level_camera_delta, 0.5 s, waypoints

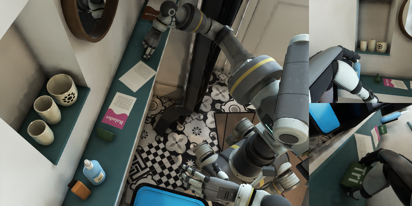R -29 932 800, -43 90 10, -25 -1 -97, 55, tips 13 7 105, 20 75 106, 5 74 105, -8 35 47, -18 35 42. L 120 695 197, -39 57 72, 91 38 19, 81, tips 13 10 103, 18 -89 104, 3 -89 105, -11 -90 102, -24 -88 86. Camera 954, 0 87 49, 100 0 0

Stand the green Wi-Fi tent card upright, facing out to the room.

R500500500500500500503t500498500i500501500m500501500r500500500l500500500 L500500500
